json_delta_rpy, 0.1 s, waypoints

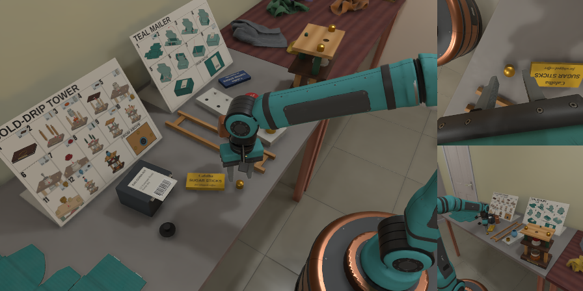R 535 201 54, 0 0 -100, 64 77 0, 44. Camera 210 736 821, 42 -55 -72, -80 -60 0

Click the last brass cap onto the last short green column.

{"arm": {"position": {"x": 0.0, "y": -0.3, "z": -4.2}}}
